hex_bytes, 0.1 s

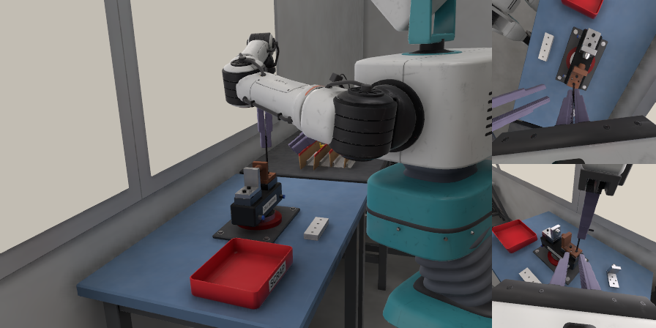R 121 306 1219, -80 57 -16, -19 0 98, 24. L 38 289 1219, 0 100 0, -99 0 -11, 4. Base. Camera 1355, -2 27 96, 100 6 0

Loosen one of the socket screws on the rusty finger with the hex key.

800800800800800800CF07FF7FF81D800800800FF3800800800
